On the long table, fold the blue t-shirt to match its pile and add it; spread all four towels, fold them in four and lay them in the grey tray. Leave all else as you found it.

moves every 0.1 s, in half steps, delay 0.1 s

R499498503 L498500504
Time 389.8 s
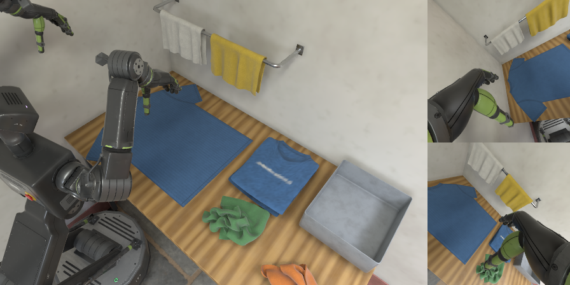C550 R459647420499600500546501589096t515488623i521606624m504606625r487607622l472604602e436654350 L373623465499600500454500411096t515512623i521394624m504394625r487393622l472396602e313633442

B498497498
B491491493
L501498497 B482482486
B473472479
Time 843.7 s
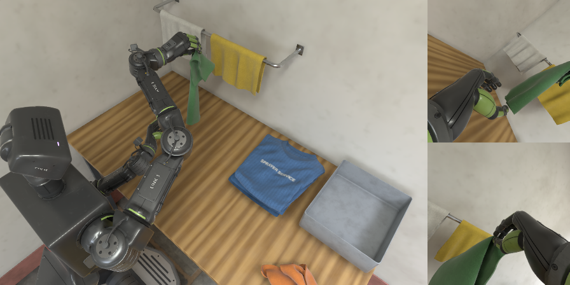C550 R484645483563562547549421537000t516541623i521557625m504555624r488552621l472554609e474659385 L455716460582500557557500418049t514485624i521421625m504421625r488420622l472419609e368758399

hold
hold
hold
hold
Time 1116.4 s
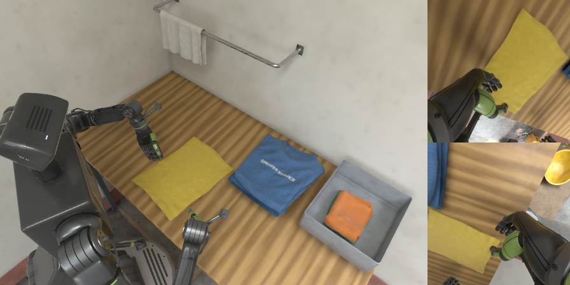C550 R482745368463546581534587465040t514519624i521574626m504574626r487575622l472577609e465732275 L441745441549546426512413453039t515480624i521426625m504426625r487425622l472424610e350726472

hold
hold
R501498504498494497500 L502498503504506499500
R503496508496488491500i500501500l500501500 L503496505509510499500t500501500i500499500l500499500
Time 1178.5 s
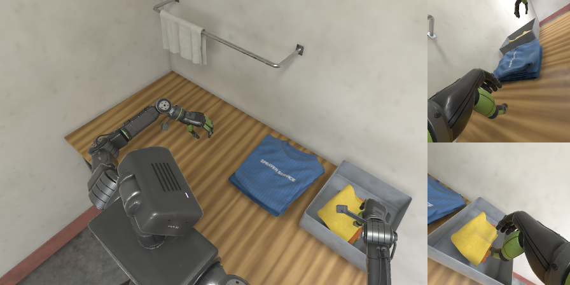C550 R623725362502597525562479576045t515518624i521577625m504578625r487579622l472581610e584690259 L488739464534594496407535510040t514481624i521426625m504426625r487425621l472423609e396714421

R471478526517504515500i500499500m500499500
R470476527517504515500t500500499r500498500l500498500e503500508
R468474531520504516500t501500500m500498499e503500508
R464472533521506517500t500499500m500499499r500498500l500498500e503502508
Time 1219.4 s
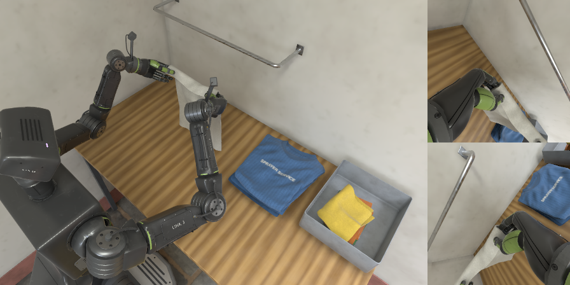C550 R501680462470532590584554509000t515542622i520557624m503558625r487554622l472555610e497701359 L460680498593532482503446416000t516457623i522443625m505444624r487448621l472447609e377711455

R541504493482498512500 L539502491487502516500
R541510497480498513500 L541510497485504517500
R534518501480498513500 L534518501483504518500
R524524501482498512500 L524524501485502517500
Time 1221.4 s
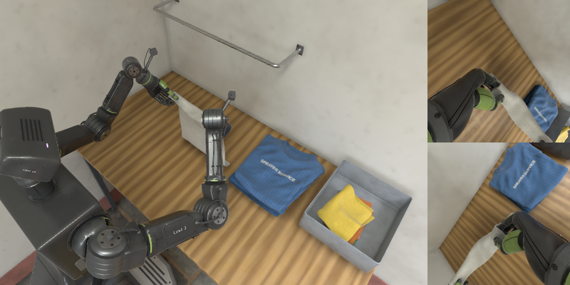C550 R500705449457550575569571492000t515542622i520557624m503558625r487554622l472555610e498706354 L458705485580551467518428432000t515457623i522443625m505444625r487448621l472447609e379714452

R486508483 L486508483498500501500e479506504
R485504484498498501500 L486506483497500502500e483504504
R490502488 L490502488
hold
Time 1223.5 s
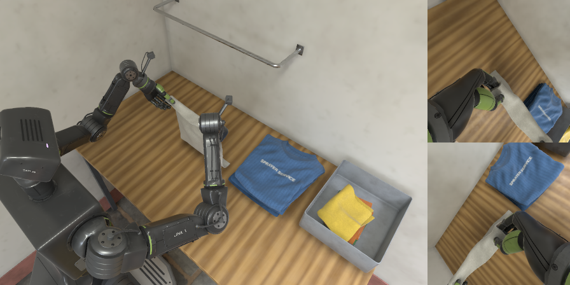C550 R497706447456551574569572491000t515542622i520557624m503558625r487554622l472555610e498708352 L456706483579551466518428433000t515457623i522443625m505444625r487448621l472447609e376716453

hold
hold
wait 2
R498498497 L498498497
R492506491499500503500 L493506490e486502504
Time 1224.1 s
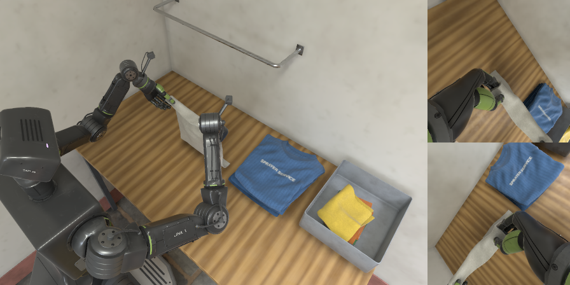C550 R497706447456551574569572491000t515542622i520557624m503558625r487554622l472555610e498708352 L456706483579551466518428433000t515457623i522443625m505444625r487448621l472447609e376716453

R486512483 L487512484498500501500e469504508
R484516479497500502500 L481516482e463502510
R484516479497500502500 L480516480498500501500e462502508
R482518480 L481518479497502502500e462500508
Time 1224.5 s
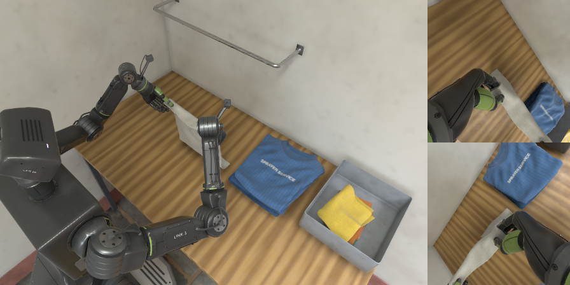C550 R494710443455551573567573490000t515542622i520557624m503558625r487554622l472555610e498711349 L453710479579551466519427434000t515457623i522443625m505444625r487448621l472447609e368717454

R481520479498500504500 L481520479497502502500e464500507
R482522476 L481522479497500502500e469506501
R482522476497500502500 L480524477497500502500e476512496
R479524475497500502500 L479524475498500504500e472510497
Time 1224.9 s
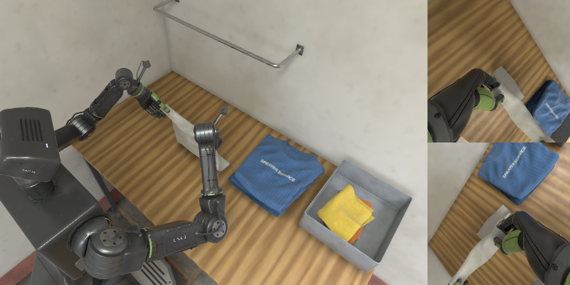C550 R490715439455552573566574488000t515542622i520557624m503558625r487554622l472555610e498715346 L449715475578552465520426436000t515457623i522443625m505444625r487448621l472447609e361718455

R478526474495500503500 L478524474496502505500e465504501
R477528472496500505500 L475528473e466506499
R477532472496500505500 L474532471495500503500
R476532470495500503500 L476532470495500503500
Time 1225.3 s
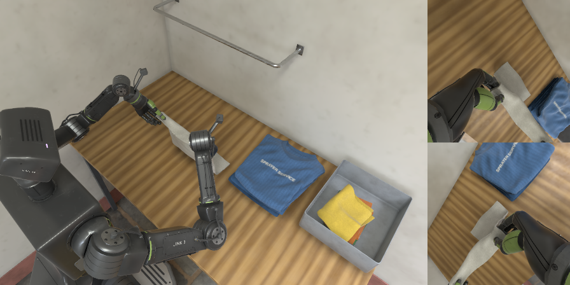C550 R486720434453552571564576486000t514542622i520557624m503558625r487554622l472555610e496721341 L445721470576553463521425437000t515457623i522443625m505444625r487448621l472447609e353721454

R475534469495500503500 L476532470495500503500
R473536470496500505500 L473536470496502505500
R473536470496500505500 L472538468494502506500
R475538469493500504500 L472540468494500506500
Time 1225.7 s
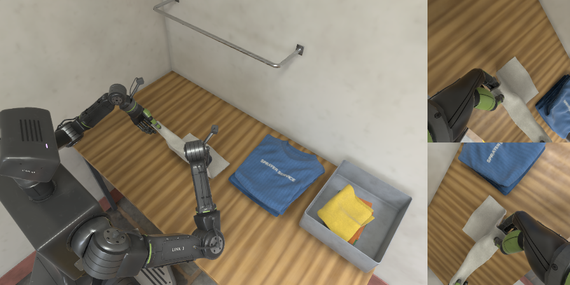C550 R479729427452553569561577483000t514542622i520557624m503558625r487554622l472555610e494726336 L438730463574554460524423441000t515457623i522443625m505444625r487448621l472447609e346725451

R475540469493500504500 L475542469494500506500
R472542468494498506500 L475542469493500504500
R472544468494498506500 L472542468495500503500
R474542467494500506500e493518467 L472542468496500505500
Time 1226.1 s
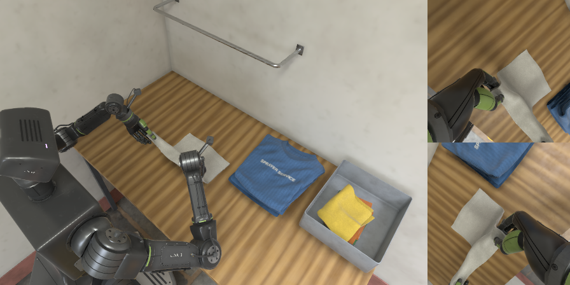C550 R473739420449555567558579480000t514542622i520557624m503558625r487554622l472555610e492732330 L432739456573555458527422444000t515457623i522443625m505444625r487448621l472447609e339729446

R474542467495500503500 L473540470494500506500
R473540470495500503500 L475538469494500506500
R474538471496500505500i500492497 L475538469496500505500
R476538470496500505500 L475538469495502503500
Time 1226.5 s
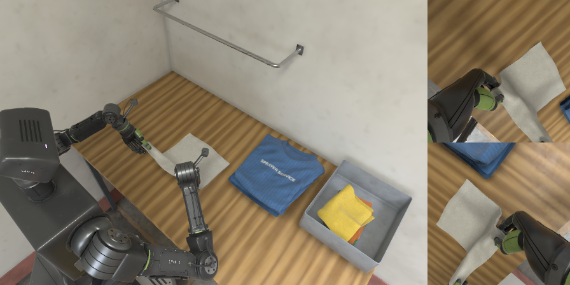C550 R468748414448555565556580477000t514542622i520557624m503558625r487554622l472555610e489736322 L427748450571556456530421447000t515457623i522443625m505444625r487448621l472447609e333732442

R476538470495500503500 L475534473495500503500
R477536472495500503500 L476532475498500504500
R479534475 L478532474498500504500
R479532475497500502500 L480530473497500502500
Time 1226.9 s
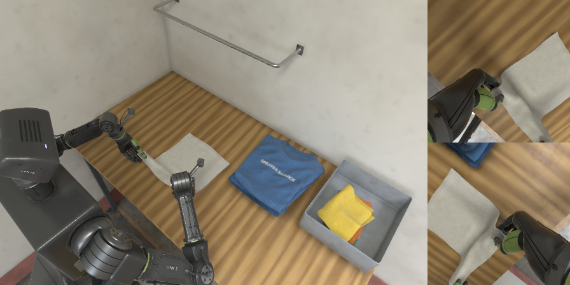C550 R463755408446556563554580475000t514542622i521557624m503558625r487554622l472555610e486739316 L422755445569556455532420449000t515457623i522443625m505444625r487448621l472447609e326734437

R479530475498500504500 L479528475497500502500
R480528477498500504500 L480524477497500502500
R481526479497500502500 L481524479498500504500
R484524479497500502500 L482522480498500504500
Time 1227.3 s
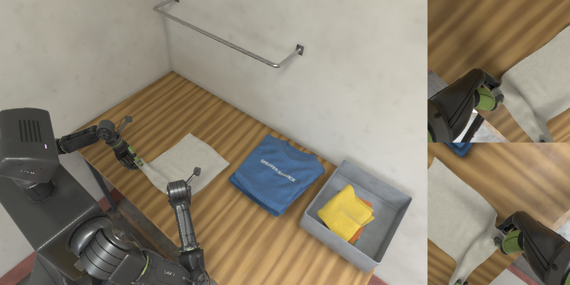C550 R458763403445556562552581473000t514542622i521557624m503558625r487554622l472555610e484741311 L417762439568557453533419451000t515457623i522443625m505444625r487448621l472447609e321735434

R485522481 L484520479
R484522479498500501500 L484518479498500501500
R482520480497500502500 L482518480497500502500
R484518482 L484516482
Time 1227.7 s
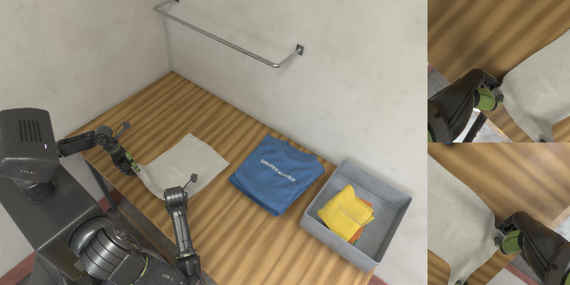C550 R455768399444557561551581471000t514542622i521557624m503558625r487554622l472555610e481743306 L414767435567557452535419453000t515457623i522443625m505444625r487448621l472447609e317735431

R487516484498500501500 L486516483498500501500
R492510488 L492508488
L497502495
hold
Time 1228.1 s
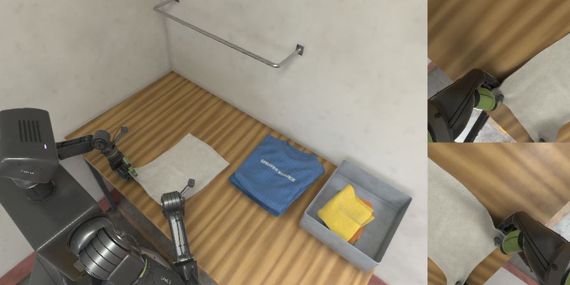C550 R453770397444557560550581471000t514542622i521557624m503558625r487554622l472555610e480743304 L412769433567556452535419453000t515457623i522443625m505444625r487448621l472447609e315734429

hold
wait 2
R500498500 L500500500
hold
L500500500
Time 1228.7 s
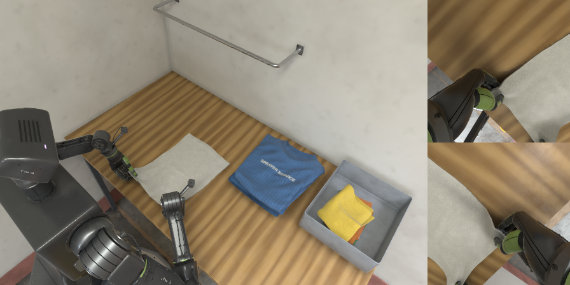C550 R453770397444557560550581470000t514542622i521557624m503558625r487554622l472555610e480743304 L412769433567557452535419453000t515457623i522443625m505444625r487448621l472447609e315735429

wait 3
Rt502507497i500494498m501497499r500502500l500502500 Lt501491497i499507498m500503499r500499500l500498500
Rt501498501i500499500m501501500r500505500l500506500 Lt501501500i499501499m500499500r500495500l500494500
Rt501491503i500503501m500503501r500507500 Lt500508501i499497500m499497500r500492500
Rt500490503i500504501m500503501r500506500l500506500 Lt500510501m499496500l500493500
Rt500491502i500504501 L500496500t500510502i500497501m500497501
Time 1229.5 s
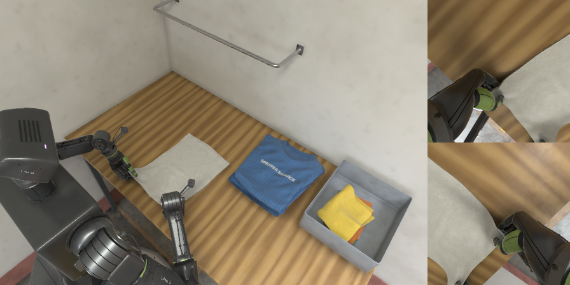C550 R453770397444557560550581470009t515536624i521560625m504560625r487560622l472561610e480743304 L412769433567557452535419453007t515463623i521441625m504441625r487441621l472440609e315735429

Rt500496500i500502500m500501500 Lt500504501
Rt500499500
Rt500499500i500501500m500502500r500502500l500502500 Lt500501500i500499500m500498500r500498500l500498500
Rt500499500m500502500 L499498498t500501500
Lm500499500
R502500499
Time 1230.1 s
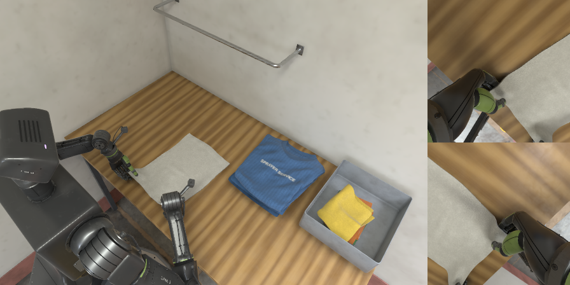C550 R453771397444557560550581470017t515531624i521562626m504563626r487563622l472565610e480743304 L412769434567557452535419453015t515468624i521438626m504438626r487438621l472436609e315734429

Rt500498500i500502500m500502500r500502500l500502500 Lt500502500i500497500m500498500r500497500l500497500
R501498497 L499498498
R502498496t500497500i500504500m500503500r500503500l500503500 L497496499t500504500i500496500m500496500r500496500l500496500
R506498491 L493496504
R513498487t500497500i500503500m500503500r500503500l500503500e513486484 L486496512t500504500i500496500m500496500r501497500l500497500
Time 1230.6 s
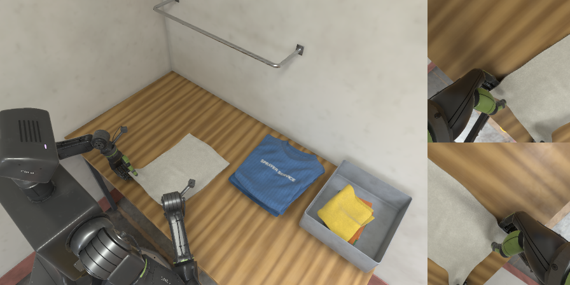C550 R454771396444557560550581470023t515528625i521566626m504566626r487566622l472568610e481743303 L411769434567557452535419453022t515472624i521435626m504435626r487434621l472432609e314734429

R525496476i500502500e519480471 L474494522
R536492467t500497500i500503500m500503500r500503500l500504500 L463492531t500503500i500497500m500497500r500497500l500497500
R534486468 L465486530
R529480474501498502500t500497500i500503500m500503500r500503500l500503500 L472478523t500503500i500498500m500498500r500497500l500497500e474466512
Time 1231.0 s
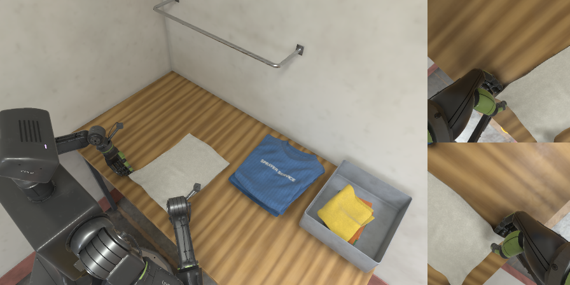C550 R461768390444556561550581471029t515525624i521569626m504569626r487569622l472572610e485738296 L404767441567557452535419453029t515475624i521431626m504431626r487431622l472429609e308728430

R520474482 L485474514499500498500m500498500
R512472492502500503500t500497500i500502500m500502500r500502500l500502500 L497472507496500498500t500503500i500498500m500498500r500498500l500498500
R509468499503500505500 L501468504496500498500
R508464502503498505500t500498500i500501500m500502500r500502500l500502500 L503466505498502497500i500498500m500498500r500498500l500498500
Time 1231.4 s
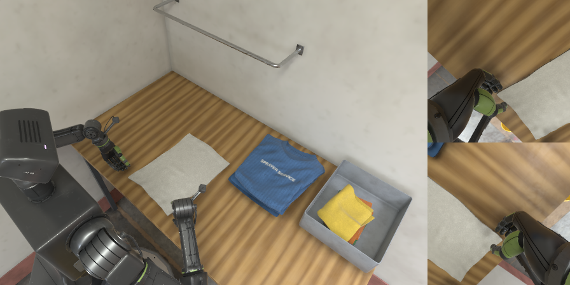C550 R464763389442554561548583472034t515523624i521571626m504571626r487572622l472574610e487735294 L403762442568555451534418455034t515478624i521429626m504429626r487428622l472427609e306724433

R507462503504498502500i500501500 L505464504498502497500
R508462505t500498500i500502500r500502500 L506464506498500497500t500502500i500498500m500498500r500498500l500498500
R508464505502498503500i500501500 L504464507498500497500
R509462506i500501500m500501500r500501500l500501500 L504464507496500498500m500499500r500499500l500499500
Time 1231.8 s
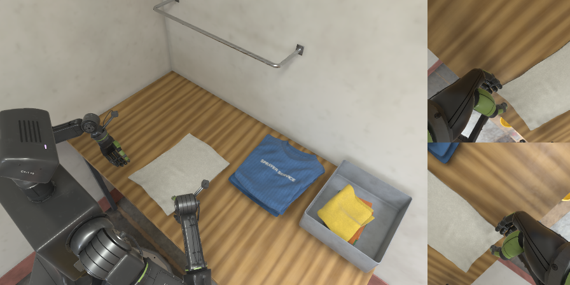C550 R465754390440551561547585475037t514521624i521573626m504573626r487574622l472575610e490733296 L404753444569552449531416456037t514479624i521427626m504427626r488426622l472425609e307722435

R508464505502500503500 L506466506l500499500
R506464506t501499500i500501500m500502500r500501500l500502500 L506468506499500498500t501501500i500499500m500499500r500499500l500499500
R506466506503500501500 L506468506498502497500l500499500
R505468504503498501500 L505470504
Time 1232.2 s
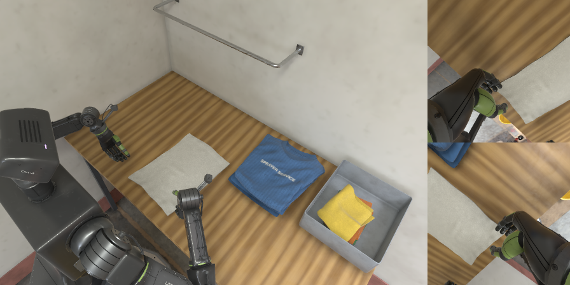C550 R467747392440550562546586476039t515520624i521574626m504575626r487575622l472577610e492732299 L405746446569550448530415458039t515480624i521426626m504426626r487425622l472424609e309721438

R504478502 L502480503
hold
hold
hold
B501501496
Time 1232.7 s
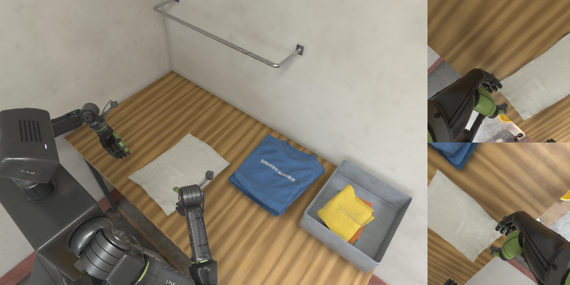C550 R467745392439549562546586476040t515520624i521574626m504575626r487575622l472577610e493731300 L406745446569550448530414458039t515480624i521426626m504426626r487425622l472424609e310720439

L501498497 B503503483
B505506466
B508508451
B510510440
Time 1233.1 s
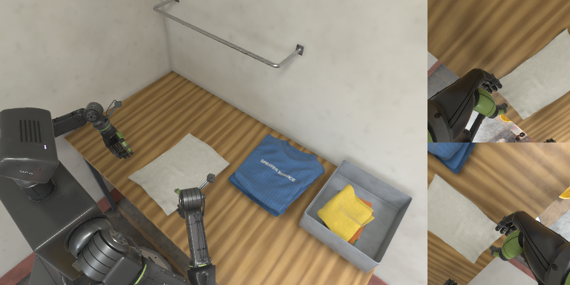C550 R471745387445549567543586472040t515520624i521574626m504575626r487575622l472577610e489731294 L415745446564550442526415455039t515480624i521426626m504426626r487425622l472423609e319720449

B511511434
L500498500 B511511435
B510510440
B508508450
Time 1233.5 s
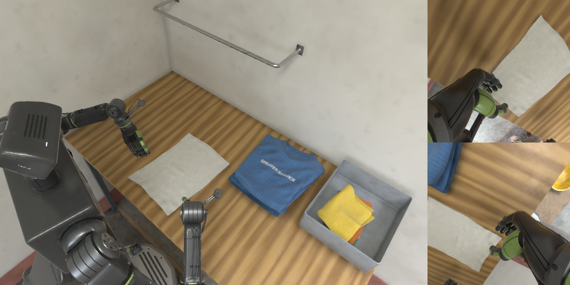C550 R478745378457550576538586465040t515520624i521574626m504575626r487575622l472577610e477731282 L432745447553550432518414451039t515480624i521426626m504426626r487425622l472423609e340720466

B506506465
B503503482
R498498497
hold
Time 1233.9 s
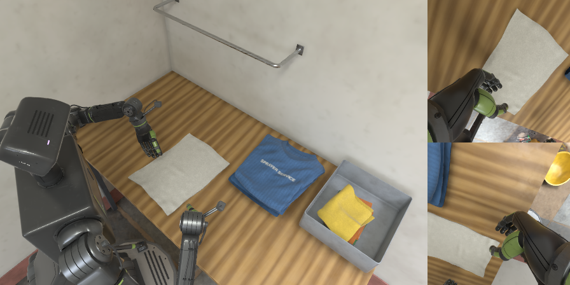C550 R480745373464549579535586462040t515520624i521574626m504575626r487575622l472577610e473731278 L441745445547550427514414450039t515480624i521426626m504426626r487425622l472423609e348720472

hold
hold
hold
R499498503498494497500 L499498503504506499500
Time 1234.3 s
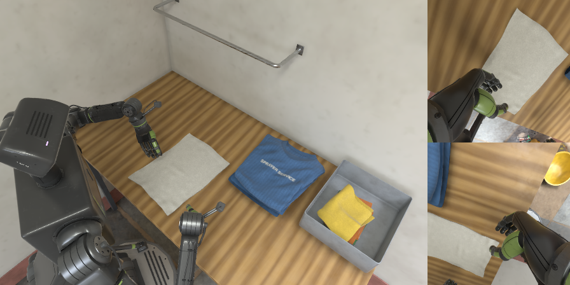C550 R480745373464549579535586462040t515520624i521574626m504575626r487575622l472577610e473731278 L441745445547550427514415450039t515480624i521426626m504426626r487425622l472423609e348720471

R502496506497488492500t500499500i500501500 L501496504509510499500t500501500l500499500
R503496508496486491500 L502496506509512499500
R503496508496486491500 L501496504509512499500
R501496509496484491500 L502496506510512501500
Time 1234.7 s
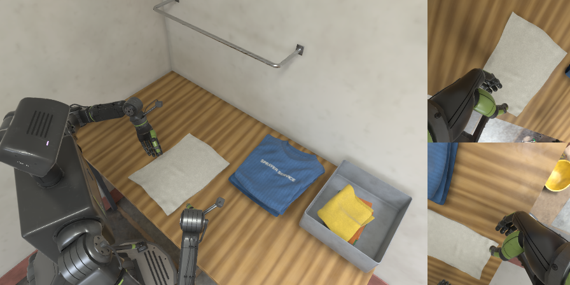C550 R481745375460554574543582464041t515519624i521575626m504575626r487575622l472577610e476730281 L441744446541554427509418444040t515481624i521426626m504426626r487425622l472423609e350719473

R500496507495484489500r500501500 L502496506512512500500i500499500m500499500r500499500
R500496507497486488500 L503496505511512498500
R501496509498486489500 L501494504512514500500
R499496510496484491500 L502494506512514500500
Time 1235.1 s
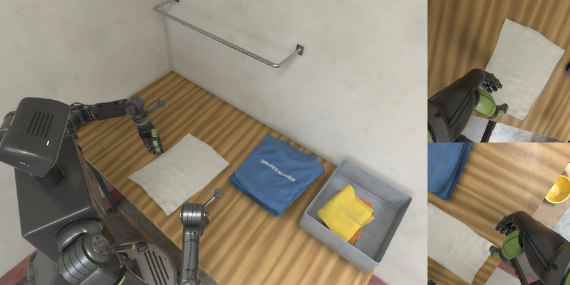C550 R481744376457559569553578467041t515519624i521575626m504575626r487576622l472577610e478729285 L441744448536559428503422438041t515481624i521425626m504425626r487425622l472423609e353718474

R498496508495482489500t500499500i500501500m500501500l500501500 L504496507512514500500t500501500l500499500
R499494510495482489500 L503498505512514500500
R499494510495484489500r500501500 L503496505512514500500i500499500m500499500r500499500
R497496509496482486500 L503494505512516500500
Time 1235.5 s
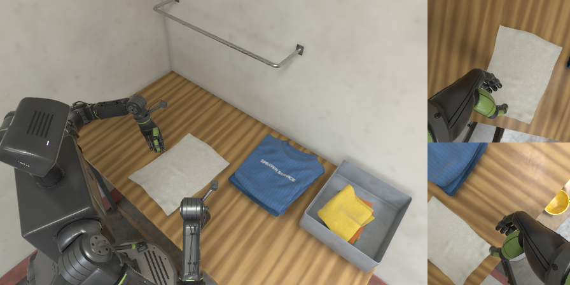C550 R481744378453564560563573472042t515518624i521576626m504576626r487576622l472578610e482728289 L442744450528566430496428431042t515482624i521425626m504425626r487424622l472422609e355718475

R495496510496482486500t500499500l500501500e517484515 L504494507513516498500
R496496512494482487500e520482516 L504496507513516498500
R498496511494480487500m500501500e518484520 L504496507513516498500t500501500l500499500
R496496512496478486500e519480518 L506496506513518498500
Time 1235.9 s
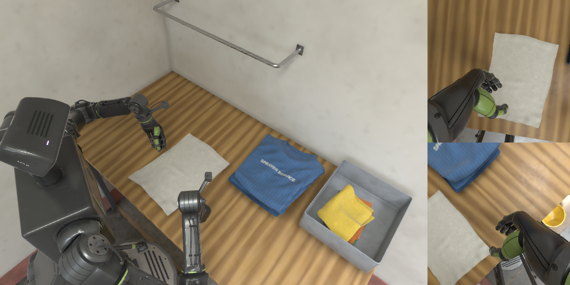C550 R480744381451571551573565479043t515518624i521576626m504576626r487576622l472578610e485724293 L443744452520572434487435425043t515482624i521424626m504424626r487424622l472422609e358717476

R494496513496478486500i500501500r500501500e523474516 L506496506513518498500r500499500
R494496513495478484500e520476520 L507496507516518499500
R494494513495478484500t500499500l501501500 L507496507516518499500t500501500i500499500m500499500
R493494514493478486500 L507496507516520499500
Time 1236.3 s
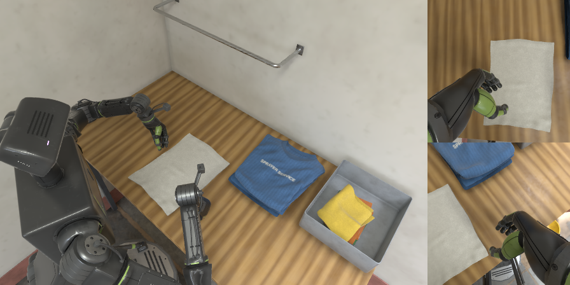C550 R480744384452578540582556489044t515518624i521576626m504577626r487577622l472579610e489720298 L444744454512579440476443421044t515483624i521424626m504424626r487423622l472421609e361716477

R491496515493476486500i500501500m500501500 L507496507516520499500l500499500
R491496515495474484500 L507496507516520499500
R490496514493474483500t500499500r500501500l500501500 L510494508518522498500t500501500i500499500m500499500r500499500
R488496515493474483500e516476528 L510496508518522498500
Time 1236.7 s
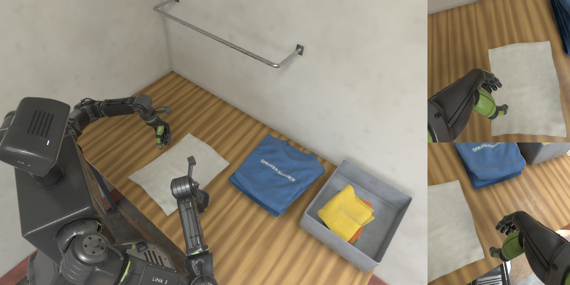C550 R478743387455585527589546503046t515517624i521577626m504577626r487577622l473580610e492718304 L446744456503586448463453420045t515483624i521423626m504423626r487423622l472420609e364715478

R487496516493474483500e521466525 L510496508518522498500l500499500
R487496516493474483500e516472528 L510496508518522498500
R485496514492472481500t500499500i500501500m500501500r500501500 L512496507518524498500t500501500r500499500
R485498514492472481500 L512496507519524500500
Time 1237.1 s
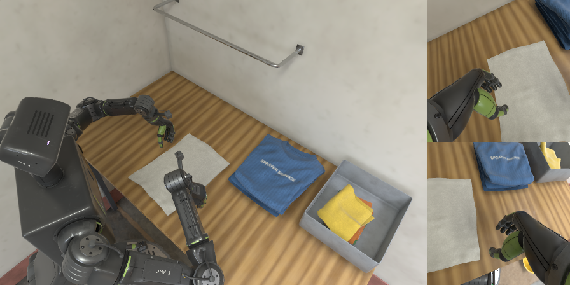C550 R476743390464592512592533521047t515516624i521577626m504578626r487578622l473580610e495712310 L448743459496592462447465422047t515484624i521423626m504422626r487422622l472419609e367714478

R484498515494472480500t500499500l500501499 L512496507521524499500i500499499m500499499r500499500
R482498516494472480500 L510496508521524499500
R481496515492470481500t500499500i500501500r500501500l500501500 L511496510521524499500t500501500m500499500r500499500l500499500
R481496515492470481500 L513498508521524499500i500499500
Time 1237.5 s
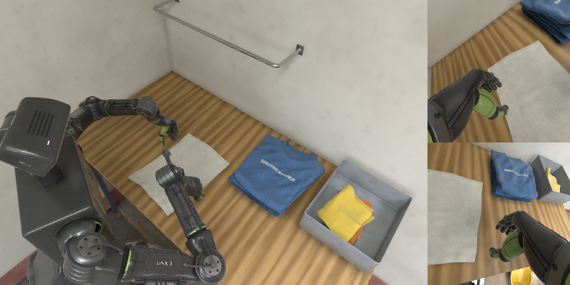C550 R473743394475597501590523538048t515515624i521578626m504578626r487579622l473581609e496709318 L450743462491597476435476428048t515485624i521422625m504421625r487421622l472419609e369713479

R481498515493470483500t500499500m500501500l500501500 L513498508518524498500m500499500
R480498513495470484500 L513496508515526497500
R482498512498472489500 L511498510512526497500
R487498506501482494500 L506498506506516498500
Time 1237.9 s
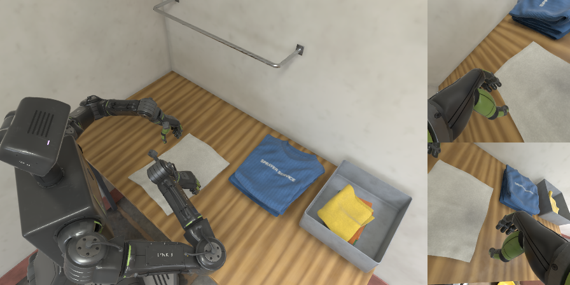C550 R470743397487599492581515556050t515515624i521579626m504579626r487580622l473582609e496707323 L453743465489599490422485440049t515485624i521421625m504421625r487420622l472419609e369712479

hold
hold
R501498497500500500500
hold
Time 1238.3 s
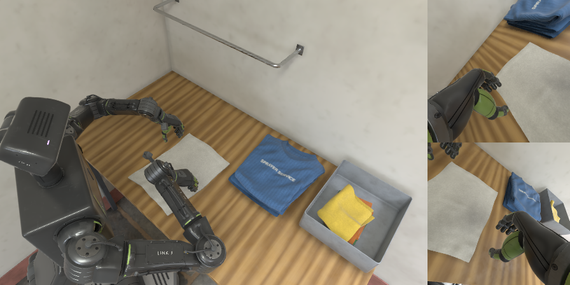C550 R469743398489599492578513561050t515514624i521579626m504579626r487580622l473582609e496707323 L454743466489599492419486443049t515485624i521421625m504420625r487420622l472419609e369712480

hold
hold
L499496496
hold
hold
L499498496
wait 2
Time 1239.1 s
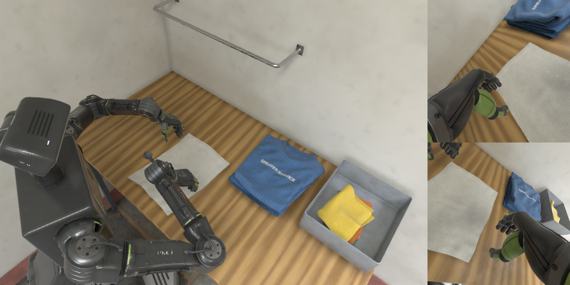C550 R469743398489599492578513561050t515514624i521579626m504579626r487580622l473582609e496707323 L454743465489599492419486443049t515485624i521421625m504420625r487420622l472419609e369712479

R488500503502484499500t500499500i500501500r500501500 L507498503501514497500t500501500i500499500r500499500l500499500
R479500509503470498500m500501500l500501500 L516500506501526494500m500499500
R474500512503464498500 L521502510501530494500
R473502513503464498500t500499500i500501500r500501500e503492498 L523502509501530497500t500501500i500499500r500499500l501499500
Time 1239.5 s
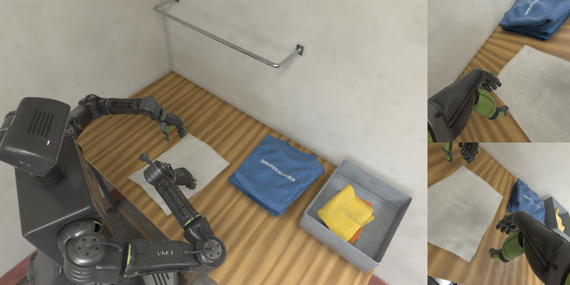C550 R466744400492599492566512574051t515514624i521580626m504580626r487580622l473583609e496707323 L457744467490599494411489456051t515486624i521420625m504420625r487420621l472418609e368712480

R471504514504464499500 L527502509501530497500
R471504514504466499500t500499500i500501500m500501500r500501500l500501500 L528504506502530496500t500502500i500499500m500499500r500499500l500499500
R468506514502466499500 L529504505501530494500l500499500
R468506514502466499500t500499500i500501500m500501500r500501500 L528504503499528496500i500499500r500499500
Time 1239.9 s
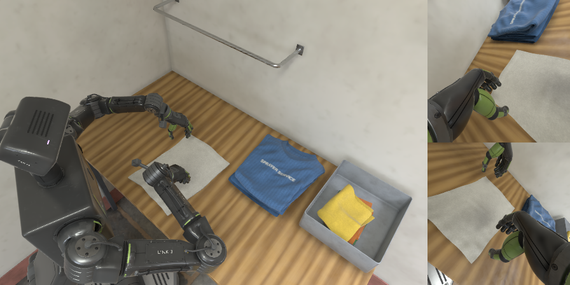C550 R459745403494600492544510589053t515513624i521580626m504581626r487581622l472584609e496706324 L463745469491600497403491477053t515487624i521420625m504419625r487419621l472417609e371712480

R468506514504466499500 L527506504501528497500
R470508512504468499500t500499500i500501500m500501500r500501500l500501500 L527506504502528496500i500499500m500499500r500499500l500499500
R470508512503468498500 L528506503501528494500
R473508513503470498500t500499500i500501500r500501500 L527506501499526496500t500501500i500499500r500499500
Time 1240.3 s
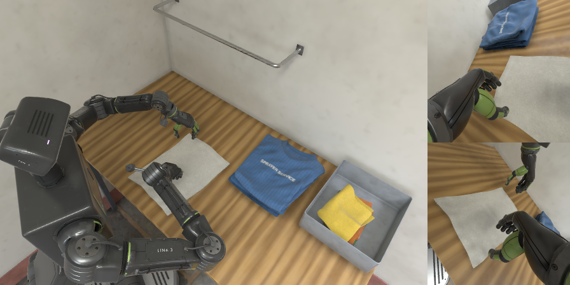C550 R452747407498600493518507598054t515512624i521581626m504582626r487582622l472585609e496707326 L470748471493600499400493501054t515488624i521419625m504418625r487418621l472415609e375713479

R473508513503470501500 L524506501501526497500
R473508510503470501500t500499500i500501500m500501500 L524506501502526496500i500499500m500499500r500499500
R475508509503472498500 L523508499501524497500
R475508509503472498500r500501500l500501500 L521508499501522497500l500499500
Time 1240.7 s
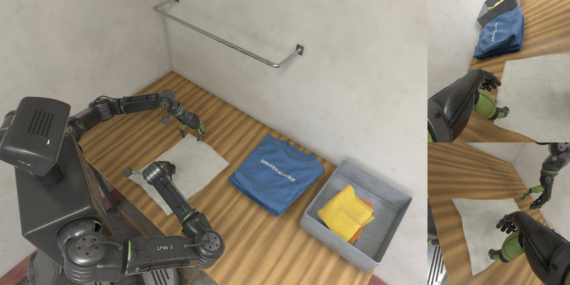C550 R447750410500600495496505600056t514511624i522582626m504582626r487583622l472585609e495707328 L476750471495600500402495520056t515489624i522418625m504417625r487417621l472415609e381714478

R477508508502472499500 L519506500501522497500
R479508509503474501500 L516508499501522497500
R481508508503476501500 L513508498501522497500
R483510507503476501500 L513506498501520497500
